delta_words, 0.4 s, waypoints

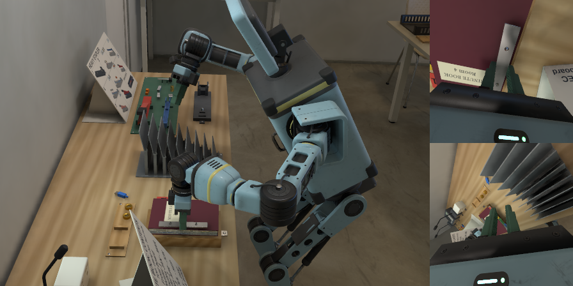R -104 850 1732, -33 86 -39, 45 50 74, 18. L -57 1062 1317, 0 100 1, 0 1 -100, 23. Base. Camera 1916, 2 51 86, 100 -4 0

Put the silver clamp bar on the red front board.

R right 0 L down 1 ccw 1 open 15 B500500500
